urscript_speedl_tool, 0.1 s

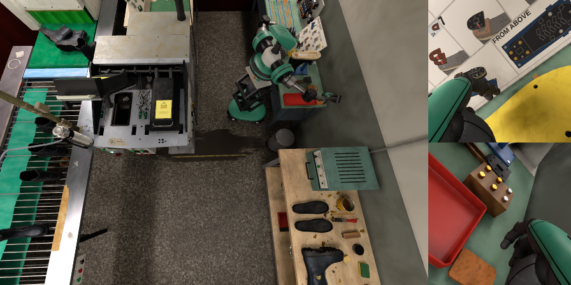R 1199 1604 938, 13 99 1, -6 0 100, 45, tips 15 4 124, 15 85 120, 7 43 75, -10 40 66, -21 39 60. L 970 1622 1663, 0 100 0, -100 0 -3, 96, tips 15 12 123, 23 -106 124, 6 -106 125, -10 -40 66, -21 -39 60. Base. Camera 2448, 1 96 27, 100 -1 0

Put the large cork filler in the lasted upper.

speedl(in_tool([0.005, -0.005, 0.061, 0.00, 0.00, 0.00]), a=5) # right
rq_move(145) # right
set_thumb([0.000, 0.019, -0.036]) # right
set_index([0.000, 0.000, 0.000]) # right
set_middle([0.000, 0.000, 0.000]) # right
set_ring([0.000, 0.000, 0.000]) # right
set_little([0.000, 0.000, 0.000]) # right
speedl(in_tool([0.000, 0.000, 0.000, 0.00, 0.00, 0.00]), a=5) # left
rq_move(0) # left
set_thumb([0.000, 0.000, 0.000]) # left
set_index([0.000, 0.000, 0.000]) # left
set_middle([0.000, 0.000, 0.000]) # left
set_ring([0.000, 0.000, 0.000]) # left
set_little([0.000, 0.000, 0.000]) # left
set_base([0.000, 0.000, 0.00])
